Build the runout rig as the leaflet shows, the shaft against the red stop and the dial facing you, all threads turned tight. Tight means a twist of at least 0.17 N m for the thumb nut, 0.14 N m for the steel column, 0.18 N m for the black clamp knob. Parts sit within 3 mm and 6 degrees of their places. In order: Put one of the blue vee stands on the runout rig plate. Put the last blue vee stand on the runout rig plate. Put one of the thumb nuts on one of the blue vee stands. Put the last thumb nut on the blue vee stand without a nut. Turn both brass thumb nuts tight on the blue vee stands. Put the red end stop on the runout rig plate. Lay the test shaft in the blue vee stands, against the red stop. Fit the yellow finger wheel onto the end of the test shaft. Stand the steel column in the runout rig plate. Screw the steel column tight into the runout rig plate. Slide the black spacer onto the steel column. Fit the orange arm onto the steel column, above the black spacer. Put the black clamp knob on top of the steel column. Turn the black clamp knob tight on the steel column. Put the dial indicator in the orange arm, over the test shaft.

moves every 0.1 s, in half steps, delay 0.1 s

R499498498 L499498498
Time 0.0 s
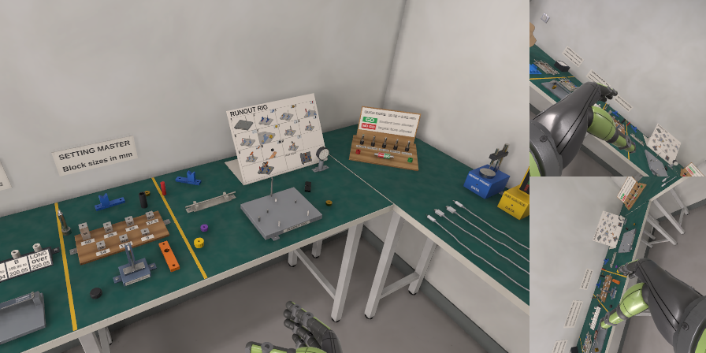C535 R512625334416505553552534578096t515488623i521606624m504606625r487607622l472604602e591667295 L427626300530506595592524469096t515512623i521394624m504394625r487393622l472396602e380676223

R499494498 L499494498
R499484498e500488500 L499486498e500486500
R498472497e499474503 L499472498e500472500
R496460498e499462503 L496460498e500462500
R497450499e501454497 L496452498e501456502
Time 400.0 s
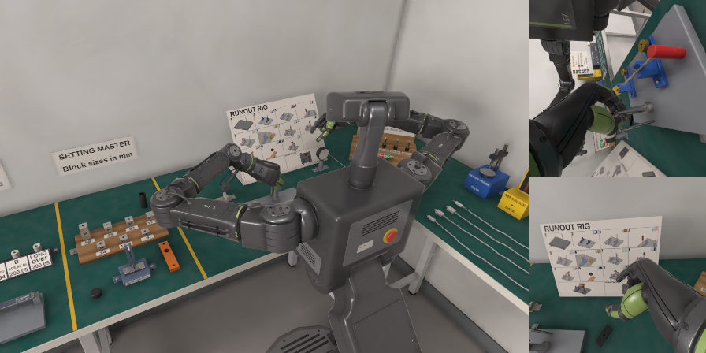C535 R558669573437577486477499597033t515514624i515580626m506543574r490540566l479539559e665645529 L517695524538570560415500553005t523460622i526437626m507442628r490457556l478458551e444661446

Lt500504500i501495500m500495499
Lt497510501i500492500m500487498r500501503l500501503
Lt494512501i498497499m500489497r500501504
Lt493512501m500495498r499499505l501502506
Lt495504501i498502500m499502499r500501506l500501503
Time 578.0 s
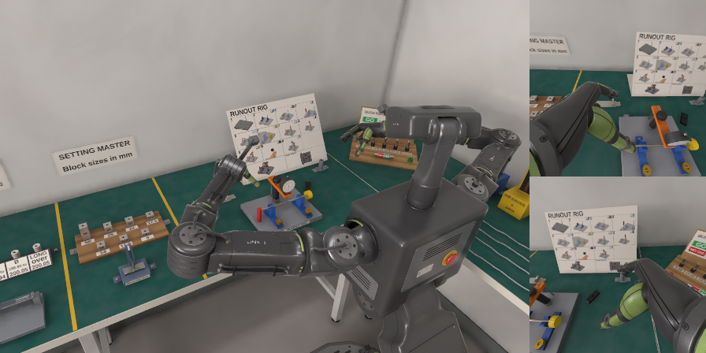C535 R589670553437576484475500597096t515488623i524605625m506606625r490540566l479539559e696643510 L491670498546576545570500428096t515512623i524399626m506394625r490460567l479461560e470637384

hold
hold
hold
hold
hold
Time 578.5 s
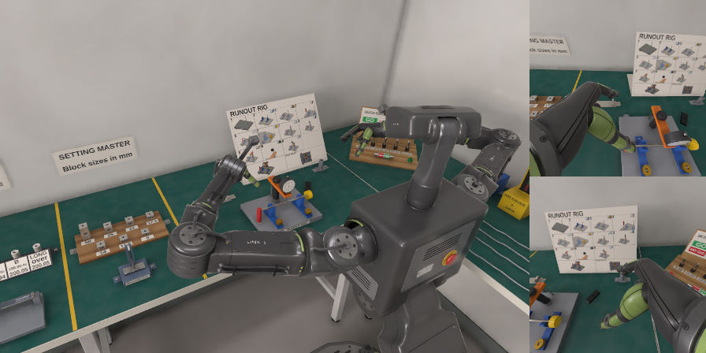C535 R589670553437576484475500597096t515488623i524604625m506606625r490540566l479539559e696643510 L491670498546576545570500428096t515512623i524399626m506394625r490460567l479461560e470637384

hold
hold
hold
hold
hold
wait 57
done
